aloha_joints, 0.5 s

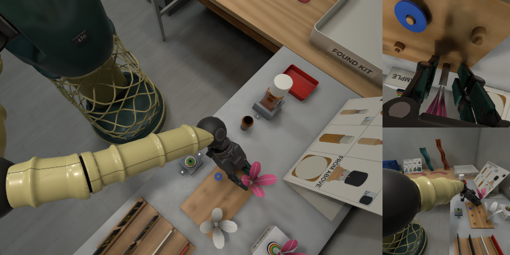R joints 102 19 60 94 52 58 -84, 907 34 44, 68 -1 -73, 2 100 1, 36. Torso joints 583. Camera 860 -122 784, -26 22 -94, 74 67 -5
[1.786, 0.326, 1.048, 1.639, 0.910, 1.012, -1.471, 0.32, 0.583]

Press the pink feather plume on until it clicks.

[1.784, 0.326, 1.047, 1.635, 0.908, 1.007, -1.472, 0.00, 0.583]
